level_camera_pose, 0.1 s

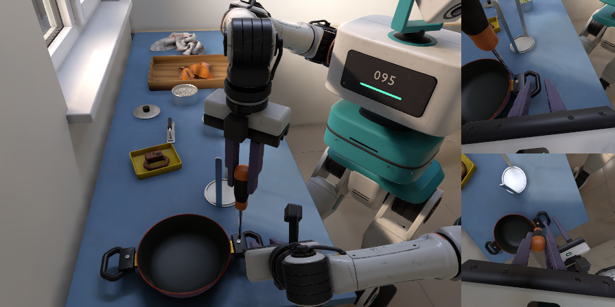R 30 417 436, 0 100 0, 88 0 -48, 28. L 83 594 424, -12 70 70, 99 0 17, 32. Base. Camera 660, 1 63 78, 100 -2 0
R507604359500600500588500452028 L521649356488570570599500517032 B500500500

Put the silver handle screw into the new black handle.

R507604359500600500588500453018 L520652359
